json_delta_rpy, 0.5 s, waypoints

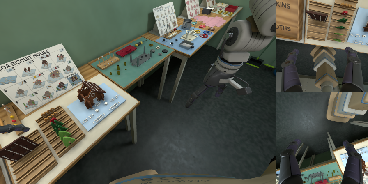R 294 -331 312, 0 0 -100, -11 99 0, 123, tips 0 -70 146, 0 70 147. L 309 362 272, 9 5 -99, 71 -70 3, 126, tips 0 74 146, 0 -75 146. Base. Camera 90 -20 673, 63 -17 -76, -26 -97 0

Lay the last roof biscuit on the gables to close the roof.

{"right": {"position": {"x": 0.2, "y": 0.4, "z": 0.0}, "grip": 0.97, "thumb": {"thumb_x": 0.0, "thumb_y": 0.4, "thumb_z": 0.0}}, "left": {"position": {"x": 9.1, "y": 19.9, "z": -23.3}, "rotation": {"roll": -5.0, "pitch": -6.2, "yaw": 42.1}, "grip": 0.93, "thumb": {"thumb_x": 0.0, "thumb_y": -6.9, "thumb_z": 1.7}, "index": {"index_x": 0.0, "index_y": 12.4, "index_z": 3.2}}, "base": {"forward": 0.0, "left": -0.1, "turn_left": 0.0}}
